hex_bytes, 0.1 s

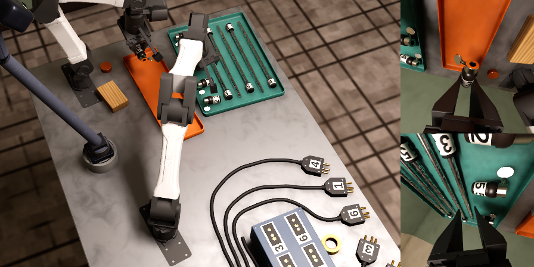R 50 1501 1280, 18 82 55, -86 40 -32, 30. L -180 1458 1301, -12 95 28, -89 2 -45, 22. Camera 2376, 1 83 56, 100 -1 0

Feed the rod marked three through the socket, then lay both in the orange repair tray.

7FB80182A80A7ED7F199A800800800800800800D5F
